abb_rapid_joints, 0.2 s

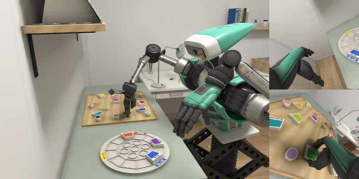R joints 131 37 -130 108 92 -97 157, 477 -241 26, 0 1 -100, -8 -100 -1, 41, tips 15 18 124, 24 74 125, 7 75 125, -10 40 65, -21 39 58. L joints 123 106 -65 135 92 -100 43, 336 386 255, 0 0 -100, -96 -29 0, 96, tips 15 12 123, 21 -106 124, 4 -106 125, -13 -107 122, -28 -104 102. Torso joints 184. Base. Camera 585 939 570, -12 -94 -32, -99 14 -2
T_ROB_R: MoveAbsJ [130.8,36.7,-130.4,108.2,91.8,-96.8,156.6], vmax, fine, tool0;
T_ROB_R: g_MoveTo 41.3;
T_ROB_R: Set_thumb [15.3,18.2,124.3];
T_ROB_R: Set_index [23.5,74.4,125.5];
T_ROB_R: Set_middle [6.5,74.5,125.1];
T_ROB_R: Set_ring [-9.8,40.1,64.8];
T_ROB_R: Set_little [-21.0,39.0,58.0];
T_ROB_L: MoveAbsJ [123.2,106.0,-65.0,134.8,92.0,-100.2,42.6], vmax, fine, tool0;
T_ROB_L: g_MoveTo 96.0;
T_ROB_L: Set_thumb [15.1,12.0,123.1];
T_ROB_L: Set_index [21.1,-105.7,124.2];
T_ROB_L: Set_middle [4.0,-106.2,125.3];
T_ROB_L: Set_ring [-12.5,-106.9,121.5];
T_ROB_L: Set_little [-28.1,-104.4,102.2];
Set_torso [184.3];
Set_base [0.0,0.0,0.0];

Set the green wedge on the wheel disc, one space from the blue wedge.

T_ROB_R: g_MoveTo 25.6;
T_ROB_R: Set_thumb [18.0,46.8,116.5];
T_ROB_R: Set_index [22.6,60.6,122.6];
T_ROB_R: Set_middle [5.4,61.7,121.5];
T_ROB_R: Set_ring [-9.8,40.1,61.8];
T_ROB_R: Set_little [-20.0,39.1,55.0];
